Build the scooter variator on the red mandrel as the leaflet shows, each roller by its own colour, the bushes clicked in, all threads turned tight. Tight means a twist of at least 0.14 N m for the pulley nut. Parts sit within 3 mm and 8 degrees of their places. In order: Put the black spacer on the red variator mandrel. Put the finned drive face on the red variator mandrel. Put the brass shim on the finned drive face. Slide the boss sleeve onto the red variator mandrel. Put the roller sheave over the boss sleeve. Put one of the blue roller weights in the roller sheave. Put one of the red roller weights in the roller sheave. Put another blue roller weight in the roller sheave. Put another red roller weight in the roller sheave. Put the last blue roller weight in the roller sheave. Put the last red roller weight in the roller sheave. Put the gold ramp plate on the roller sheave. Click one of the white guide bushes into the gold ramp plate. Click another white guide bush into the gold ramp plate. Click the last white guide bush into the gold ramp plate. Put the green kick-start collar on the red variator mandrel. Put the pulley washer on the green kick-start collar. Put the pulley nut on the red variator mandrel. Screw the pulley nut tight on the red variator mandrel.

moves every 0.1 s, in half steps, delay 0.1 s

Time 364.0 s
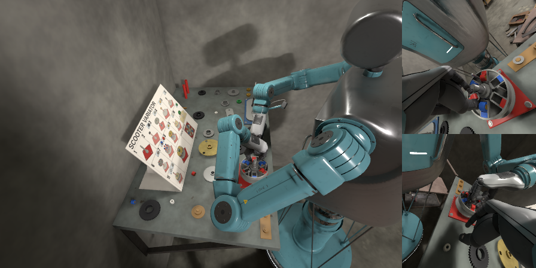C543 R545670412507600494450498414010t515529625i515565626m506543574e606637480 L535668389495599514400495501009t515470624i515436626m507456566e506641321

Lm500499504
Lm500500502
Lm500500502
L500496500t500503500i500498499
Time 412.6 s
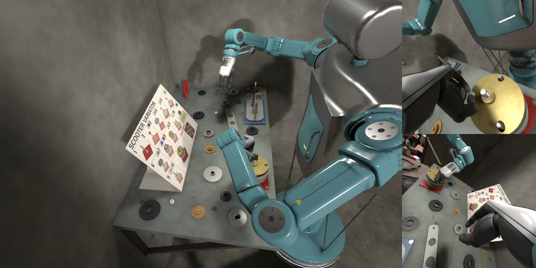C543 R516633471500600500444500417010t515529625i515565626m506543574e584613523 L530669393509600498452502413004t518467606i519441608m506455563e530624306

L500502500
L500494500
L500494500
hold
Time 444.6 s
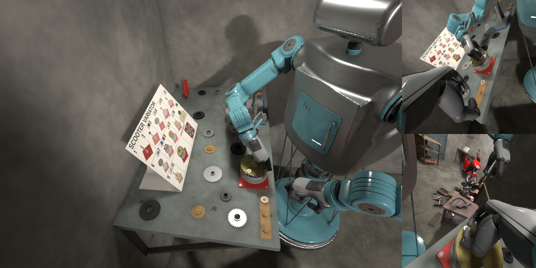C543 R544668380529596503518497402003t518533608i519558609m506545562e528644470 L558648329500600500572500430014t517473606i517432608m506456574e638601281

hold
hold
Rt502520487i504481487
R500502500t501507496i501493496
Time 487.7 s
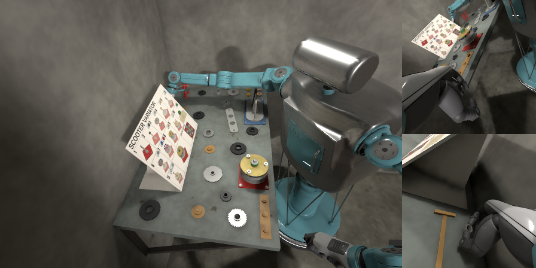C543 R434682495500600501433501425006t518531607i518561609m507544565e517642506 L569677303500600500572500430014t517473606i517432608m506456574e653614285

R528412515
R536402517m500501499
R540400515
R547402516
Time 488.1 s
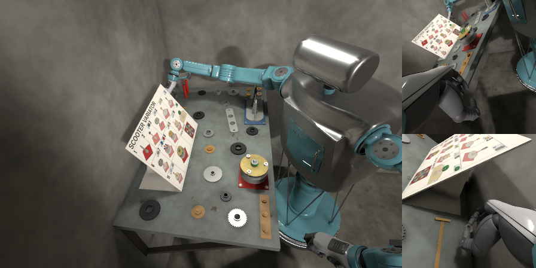C543 R441663499500600501433501426006t518531607i518561609m507544563e521635514 L569677303500600500572500430014t517473606i517432608m506456574e653614285

R554404517
R567416512
R581434505
R590452487499500498500
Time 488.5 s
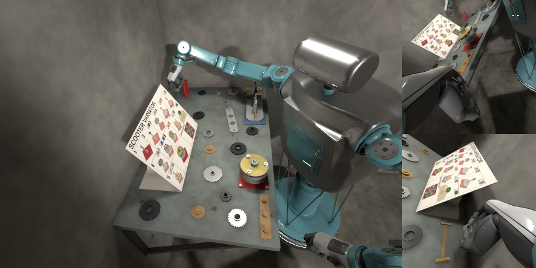C543 R454645501500600501433501426006t518531607i518561609m507545563e530631523 L569677303500600500572500430014t517473606i517432608m506456574e653614285

R591460462
R581470439
R569480430
R552496439
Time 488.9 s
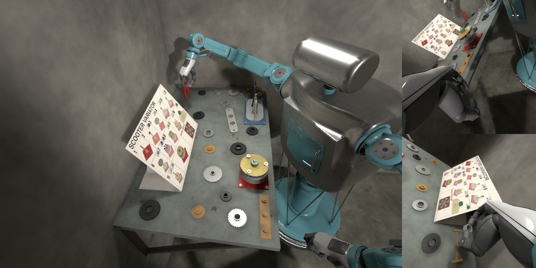C543 R472638490500600501433501426006t518531607i518561609m507545563e543625532 L569677303500600500572500430014t517473606i517432608m506456574e653614285

R532512458
R516518478
R504512491
hold
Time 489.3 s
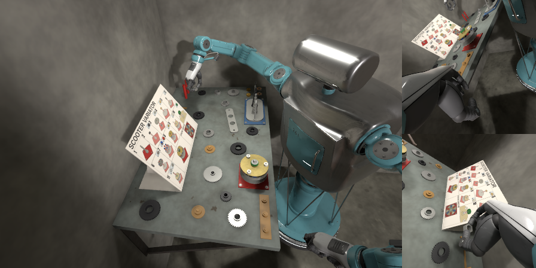C543 R476640485500600501433501426006t518531607i518561609m507545563e547622534 L569677303500600500572500430014t517473606i517432608m506456574e653614285

hold
hold
R500496500 L500498500
R501490502e500496500 L500490500e503490501
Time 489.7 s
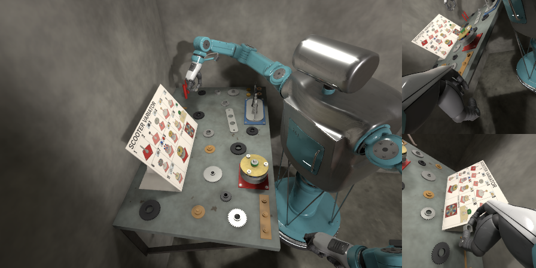C543 R476640484500600500433501426006t518531607i518561609m507545563e547622534 L569677303500600500572500430014t517473606i517432608m506456574e653614285

R501478502e500486500 L500478500e503482501
R503468501e500478500 L503468501e504476500
R503460501e499472498 L503462501501500502500e504472500
R500454500e494472497 L500454500e504468500
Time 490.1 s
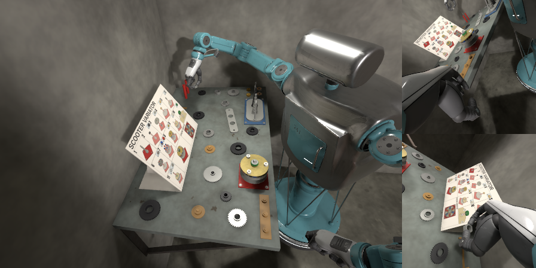C543 R477634485500600500433500426006t518531607i518561609m507545563e547618533 L569671303499600500572500430014t517473606i517432608m506456574e654609285

R500446500e486476491 L500446500e504468500
R500450500e488480490 L500452500e504472500
R500460500e493478495 L500460500e502474499
R499468498499500503500e498478496 L500468500e502478499
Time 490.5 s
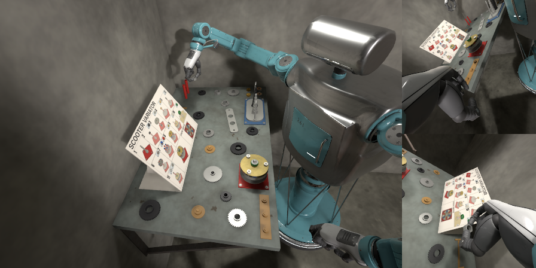C543 R477624485500600500433500426006t518531607i518561609m507545563e544613532 L569661303499600500572501430014t517473606i517432608m506456574e655603285

R500470500e498480496 L500472500e502480499
R500472500500500500500e497478495 L500472500e502480499
R500468500e497472495 L500468500e502476499
R500464500e497470495 L500464500e502474499
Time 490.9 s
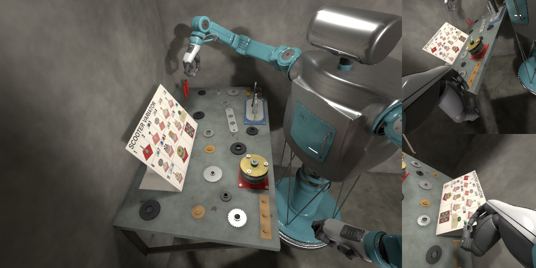C543 R477617485500600500433500426006t518531607i518561609m507545563e544608531 L569654303499600500572501430014t517473606i517432608m506456574e655598285

R500464500e496470493 L500462500e502472499
R500460500e496466493 L500458500e500470500
R500458500e497464495 L500460500e500468500
R500464500e497470495 L500466500e500474500
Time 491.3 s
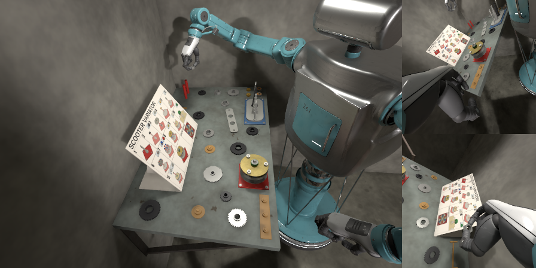C543 R477609485500600500433500426006t518531607i518561609m507545563e543601530 L569646303499600500572501430014t517473606i517432608m506456574e655592285

R499470498e497474495 L500470500e500478500
R499468498e496472493 L498466501e500476500
R500460500e496466493 L500460500e500472500
R500460500e499464494 L500460500e500470500
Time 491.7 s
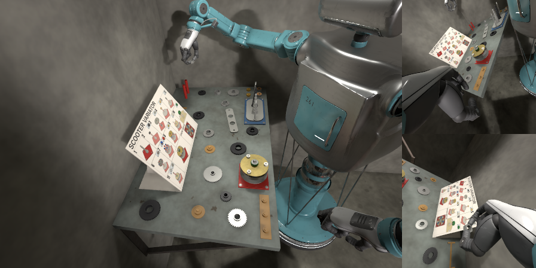C543 R477601485500600500433500426006t518531607i518561609m507545563e542595528 L569638304499600500572501430014t517473606i517432608m506456574e655587285

R500460500e500462496 L500462500e500468500
R500458500e499462494 L500458500e500468500
R498460501e496462493 L500458500e500470500
R500464500e497466495 L500462500e498470501
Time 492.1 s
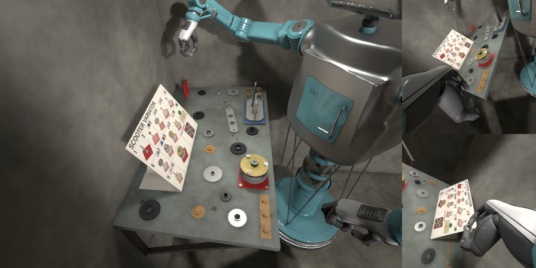C543 R477593485500600500433500426006t518531607i518561609m507545563e542587527 L569630304499600500572501430014t517473606i517432608m506456574e655580285

R499464498e499466494 L499464498e498470501
R500462500e499464494 L499462498e498470501
R498462501e496464493 L500460500e498470501
R499466498e496466493 L501464502499500498500e498472501
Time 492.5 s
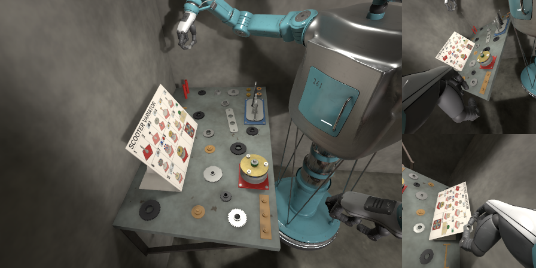C543 R476585485500600500433500426006t518531607i518561609m507545563e542580526 L569622303499600500572501430014t517473606i517432608m506456574e655574285

R499472498502500499500e500468496 L498474501e498472501
R500482500e504476498 L497482499e498478501
R500492500 Le500490500
hold
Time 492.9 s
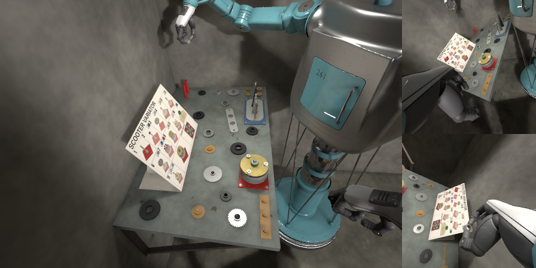C543 R476581485500600501433501426006t518531607i518561609m507545563e542575525 L569618303500600500572500430014t517473606i517432608m506456574e655569285

L500500500
hold
hold
R513504486499494498500
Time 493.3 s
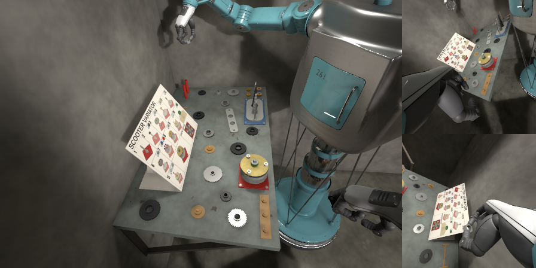C543 R476581485500600501433501426006t518531607i518561609m507545563e542576525 L569618303500600500572500430014t517473606i517432608m506456574e655570285

R528512472499486498500
R546522451500476500500
R563530435498468501500
R574536425498462501500
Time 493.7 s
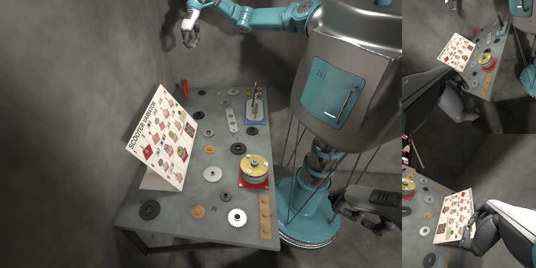C543 R485585475500600501446501416006t518531607i518561609m507545563e545578527 L569618303500600500572500430014t517473606i517432608m506456574e655569285

R578536421500460500500
R579538418499460498500
R578538416499460498500
R578538416499458498500
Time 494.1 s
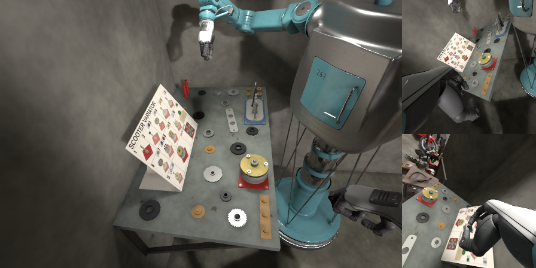C543 R502593458500600501472501404006t518531607i518561609m507545563e545583527 L569618303500600500572500430014t517473606i517432608m506456574e655569285

R575538415499456498500
R572542413499456498500
R568542410497454499500
R563544408497454499500
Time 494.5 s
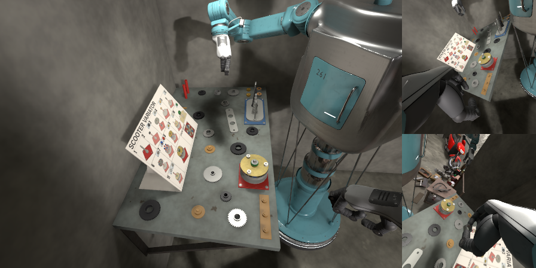C543 R517602440500600501504501400006t518531607i518561609m507545563e540591517 L569618303500600500572500430014t517473606i517432608m506456574e655569285

R557546407500452500500
R552548405500448500500
R546548402499446498500
R535552398499444498500
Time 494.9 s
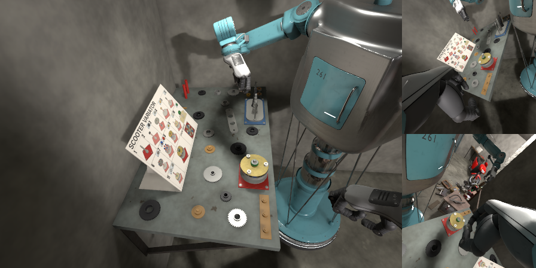C543 R528612420500600501541500409006t518531607i518561609m507545563e532600498 L569618303500600500572500430014t517473606i517432608m506456574e655569285

R526554398498444501500
R517558399498444501500
R512564401500444500500
R509574409500448500500t499507497i502490494
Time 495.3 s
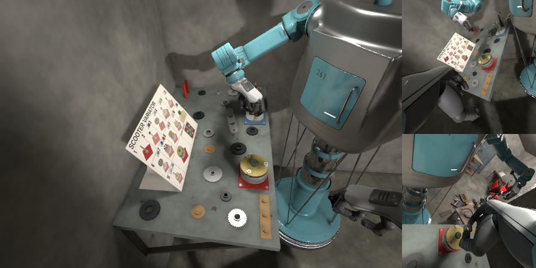C543 R532625398501600501574500433006t518531607i518561609m507545563e529604474 L569618303500600500572500430014t517473606i517432608m506456574e655569285

R507584419498454501500
R506596434498462501500e515508425
R505604450498470501500e512502442
R503602467498480501500e516508462
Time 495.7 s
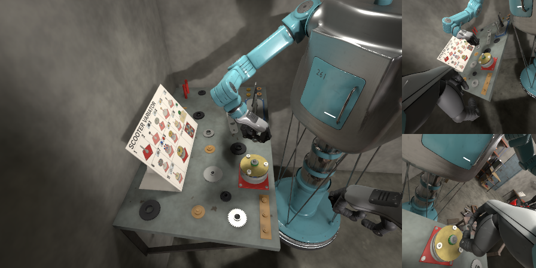C543 R534645384501600501590499457006t517531607i518561609m507545563e532606456 L569618303500600500572500430014t517473606i517432608m506456574e655569285

R500590482498490501500
R501568493
R499544498
R498520501499500503500
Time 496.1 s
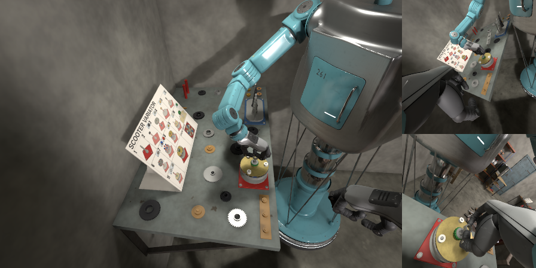C543 R534659381501600501592499461006t517531607i518561609m507545563e535609452 L569618303500600500572500430014t517473606i517432608m506456574e655569285

hold
hold
hold
hold
R499504498499500498500
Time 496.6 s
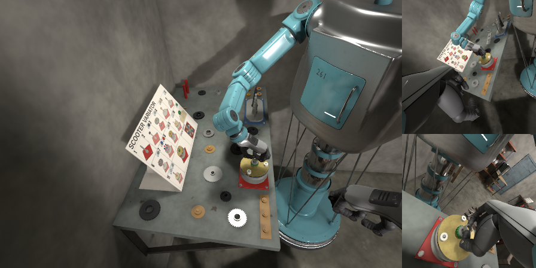C543 R534660381500600500592500462006t517531607i518561609m507545563e535609452 L569618303500600500572500430014t517473606i517432608m506456574e655569285

R499508498498500496500
R499512498
R500512500
R500508500
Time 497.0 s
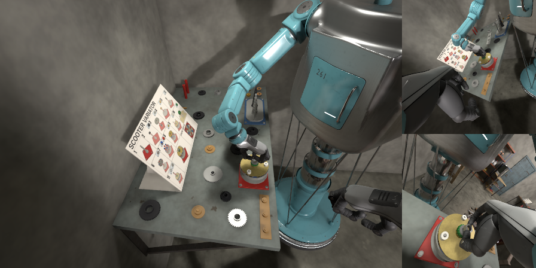C543 R534662381502600500592498462006t517531607i518561608m507545563e536610452 L569618303500600500572500430014t517473606i517432608m506456574e655569285

hold
hold
Re493492504
Re482478505
Re476468506
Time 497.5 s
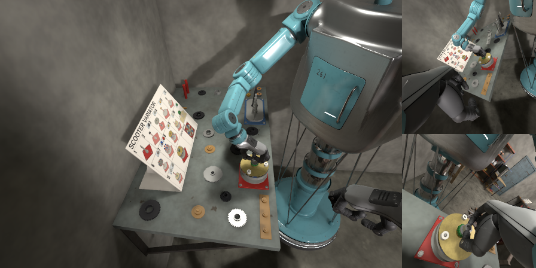C543 R534662381502600499592498462006t517531607i518560608m507545563e534608452 L569618303500600500572500430014t517473606i517432608m506456574e655569285

Re475462504
Re476460501
Re479460500
Re481462499
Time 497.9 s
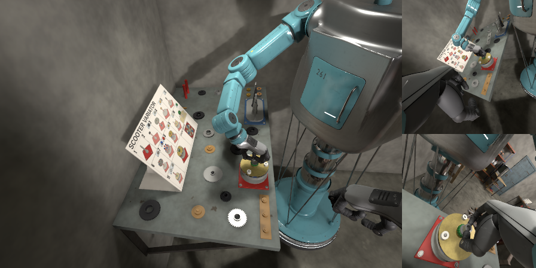C543 R534662381502600499592498462007t517531607i518560608m507545563e529600453 L569618303500600500572500430014t517473606i517432608m506456574e655569285

R500504500500510500500
R500504500500522500500e491490521
R498504501500542500500t501508496
R498504501500564500500
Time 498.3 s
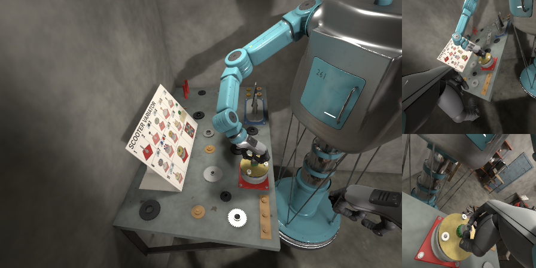C543 R534662381501600499588498452007t517531607i518560608m507545563e526596457 L569617303500600500572500430014t517473606i517432608m506456574e655569285

R498504501500578500500
R496506502502586499500e489488565
R496506502502586499500
R499506503500582500500e499498546
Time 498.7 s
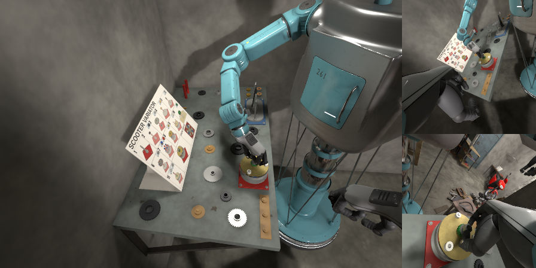C543 R533662381500600499548499413007t518531607i518560608m507545563e524594470 L569618303500600500572500430014t517473606i517432608m506456574e655569285

R499504503500578500500
R501506502499580498500
R501506502499588498500
R501504502499596498500
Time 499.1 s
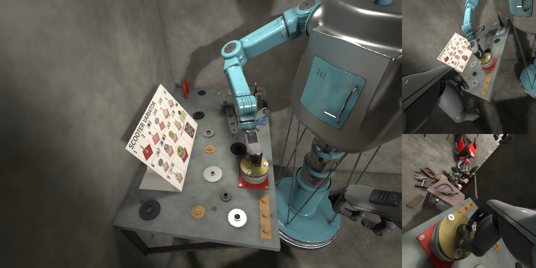C543 R533662382500600499493499400007t518531607i518560608m507545563e527601477 L569618303500600500572500430014t517473606i517432608m506456574e655569285

R501504502500604500500
R501504502500610500500
R501504502500612500500
R501504502500612500500e553556420
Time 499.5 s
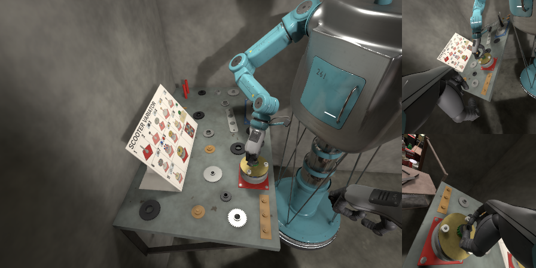C543 R533663382500600499427499432007t518531607i518561608m507545563e538616470 L569618303500600500572500430014t517473606i517432608m506456574e655569285

R501504502501612502500
R503504501501606502500
R502504499501578502500
R502504499500550500500
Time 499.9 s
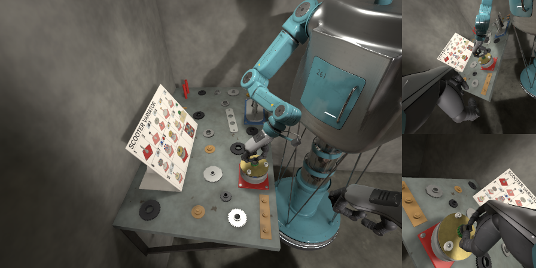C543 R533663383499600500400499500007t517531607i518561608m507545563e549624453 L569618303500600500572500430014t517473606i517432608m506456574e655569285

R502504499500536500500e515500468
R503502494499532498500e465456464
R503504496500532500500e431420459
R500504500502532499500e441418456
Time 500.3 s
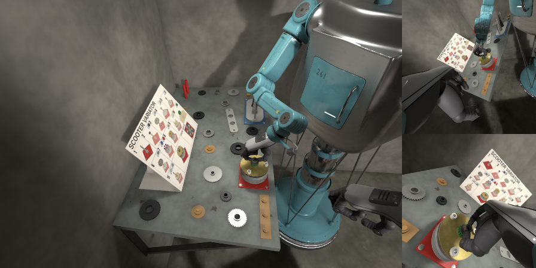C543 R534663383499600499403499526006t517532606i518561608m507545563e543616446 L569617304500600500572500430014t517473606i517432608m506456574e655569285

R500502500502528499500e468442465
R498502501502518499500
hold
hold
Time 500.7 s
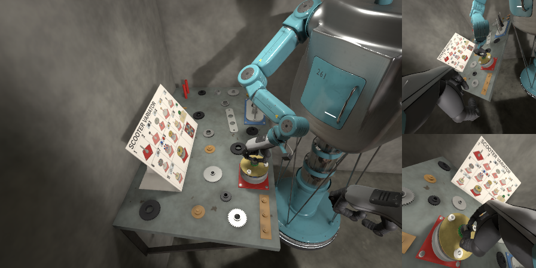C543 R534663383499600500409499541006t517531606i518561608m507545563e539609442 L569618303500600500572500430014t517473606i517432608m506456574e655569285

hold
Re495494498
Re488482495
Re485474492
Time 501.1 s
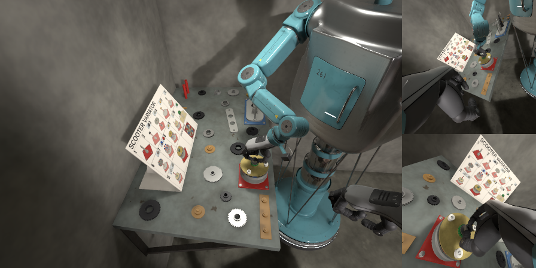C543 R534663383499600500409499541006t517531606i518561608m507545563e538607441 L569618303500600500572500430014t517473606i517432608m506456574e655569285

R498502501500498500500t501504498i501494498e486476496
R498500501499494498500t500501500i500499500e490486503
R498498501499490498500t500499500i500501500e491492509
R498500501499486498500t500498500i500502500
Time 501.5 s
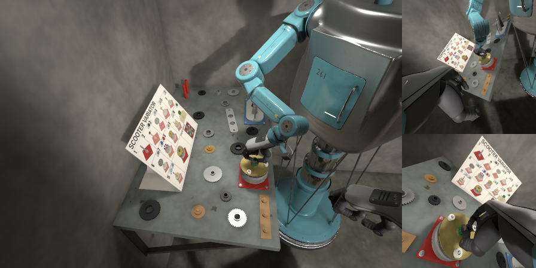C543 R534662383499600500407499538007t518531607i518562608m507545563e536604441 L569618303500600500572500430014t517473606i517432608m506456574e655569285

R498500501500474500500t500497500i500502499
R498500501500458500500t500497501i500503500
R497500499500436500500t499495500i499505500m500499504
R497500499499416498500t499497499i499504500m500500506
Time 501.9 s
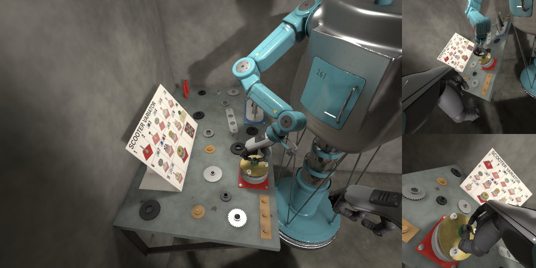C543 R533663383500600500400500508013t517527607i518565608m507544564e532601447 L569618303500600500572500430014t517473606i517432608m506456574e655569285

R497500499499402498500t500499499m500500506
R497500499500396500500m500500506e460452571
R499500498500396500500m500499505
R499498498499396498500m500499504e473442560
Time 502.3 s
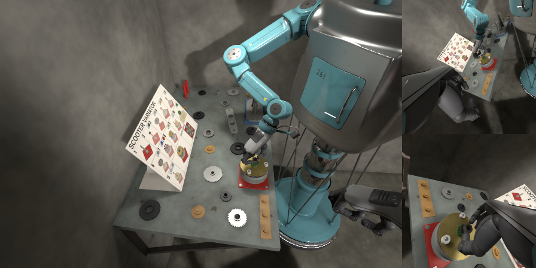C543 R533663382500600500420500439015t517526606i517568608m507544572e524592461 L569618303500600500572500430014t517473606i517432608m506456574e655569285

R501498497499396498500
R501500497499396498500m500500501e480422517
R501502497499400498500
R501500493499406498500e497378425
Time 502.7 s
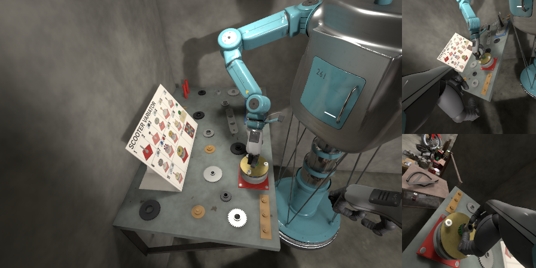C543 R534663382500600501483501401014t517526606i517568608m507543574e519576465 L569618303500600500572500430014t517473606i517432608m506456574e655569285

R498496492497418499500
R493494495497442499500e526408403 Le501500502
R495496498500466500500e518460448 Le501500502
R500500504502476499500
